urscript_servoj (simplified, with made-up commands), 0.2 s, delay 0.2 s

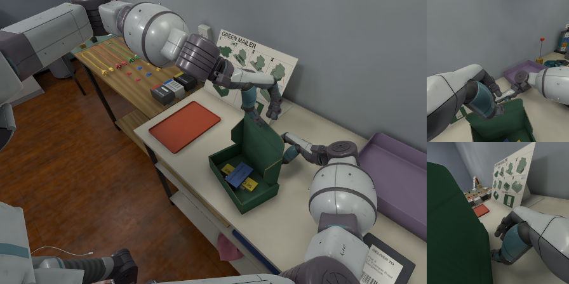R joints 80 28 -74 58 129 -67 -31, 731 -30 59, -64 43 -63, 56 83 0, 37, tips 22 29 154, 30 86 155, 6 86 155. L joints 107 41 -90 122 43 -64 94, 673 -44 305, 8 -35 -93, -99 7 -12, 21, tips 22 -38 153, 30 -79 154, 6 -79 155. Torso joints 487. Base. Camera 295 -381 778, 33 57 -75, 81 -58 -7
right: servoj([1.4008, 0.4919, -1.2993, 1.0191, 2.2513, -1.1771, -0.5363])
right: rq_move(177)
right: set_thumb([0.022, 0.029, 0.154])
right: set_index([0.030, 0.086, 0.155])
right: set_middle([0.006, 0.086, 0.155])
left: servoj([1.8761, 0.7106, -1.5769, 2.1339, 0.7486, -1.1255, 1.6322])
left: rq_move(209)
left: set_thumb([0.022, -0.038, 0.153])
left: set_index([0.030, -0.079, 0.154])
left: set_middle([0.006, -0.079, 0.155])
set_torso([0.487])
set_base([0.000, 0.000, 0.0000])

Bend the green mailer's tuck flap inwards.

right: servoj([1.4006, 0.4923, -1.2979, 1.0172, 2.2520, -1.1774, -0.5379])
left: servoj([1.8757, 0.7044, -1.5764, 2.1273, 0.7557, -1.1279, 1.6248])
left: rq_move(208)
left: set_thumb([0.022, -0.037, 0.154])
left: set_index([0.030, -0.079, 0.155])
left: set_middle([0.006, -0.080, 0.155])
set_base([0.000, 0.000, 0.0003])
